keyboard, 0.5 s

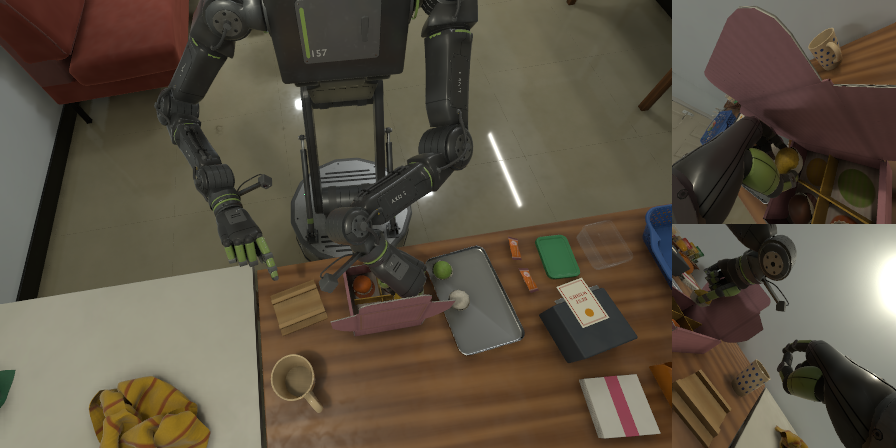R -206 732 266, 16 63 -76, 51 -71 -49, 0, tips 33 78 94, 29 110 121, 5 40 64, -10 37 59, -22 37 55. L 90 778 222, 15 99 -3, -81 14 57, 19, tips 15 -24 124, 15 -70 125, 6 -44 71, -10 -40 64, -21 -39 58. Base. Camera 876, -6 89 45, 100 6 0

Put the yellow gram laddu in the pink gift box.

L> f16 s3 x2
